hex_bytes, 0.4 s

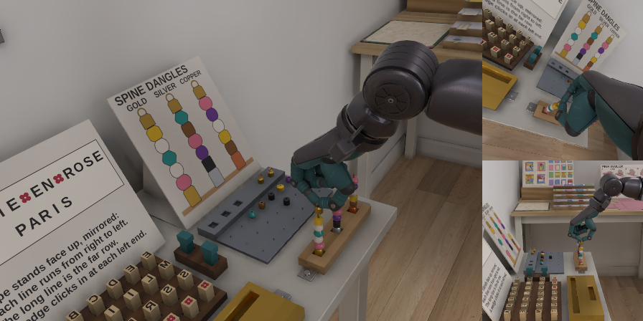R 72 400 516, 2 100 -8, -67 7 74, 0, tips 18 40 103, 20 53 103, 7 33 74, -8 29 67, -17 31 59. Base. Camera 1300, -5 51 86, 99 11 0

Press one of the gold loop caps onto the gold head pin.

7E182D85A800800800FF7800800800800800800800800800800800800800800800800800800
